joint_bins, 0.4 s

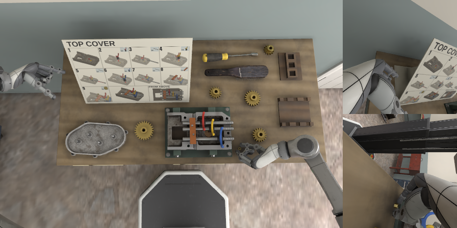R joints -7 46 -21 97 -77 73 16, 366 -209 13, 47 63 -62, -81 58 -1, 5, tips 16 35 135, 17 66 135, 7 47 80, -11 43 71. L joints 38 75 -48 74 132 -60 18, 598 461 159, -28 -82 -50, -87 0 49, 73, tips 9 9 133, 17 -111 135, 7 -47 80, -11 -44 71. Torso joints 819. Base. Camera 318 53 1051, 18 1 -98, -1 -100 -1

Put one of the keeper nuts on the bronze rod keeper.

128 128 128 128 128 128 128 0 129 132 128 129 124 128 128 128 128 128 128 128 128 128 128 128 128 128 128 178 128 128 128 128 128 128 128 128 128 128 128 128 128 128 128 128
